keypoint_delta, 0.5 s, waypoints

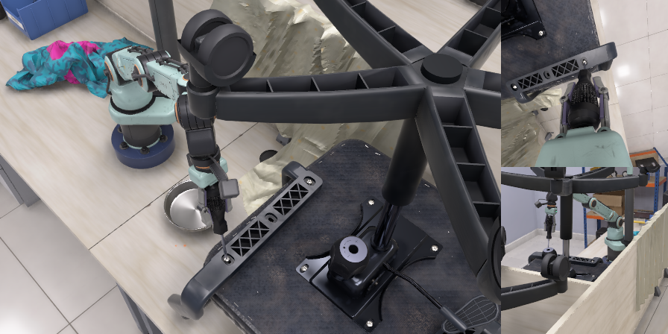R -55 697 450, 10 98 -17, -73 -4 -68, 31. Camera 1828, 0 79 61, 100 0 0

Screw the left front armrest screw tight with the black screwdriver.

R501496501464504506533494493
